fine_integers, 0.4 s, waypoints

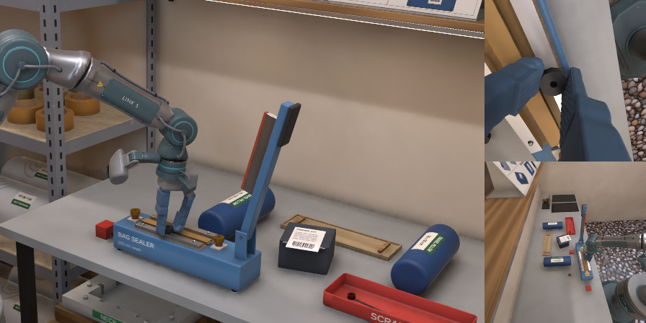R 373 -395 95, -8 9 -99, -64 76 12, 22. Base. Camera -1101 -1032 854, 90 28 -34, 31 -95 4
37341,-39505,9530,10616,-29033,-1768,2223,0,0,0

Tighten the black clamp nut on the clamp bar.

38327,-39275,9582,-3504,-31320,-1985,29,-3,0,-2
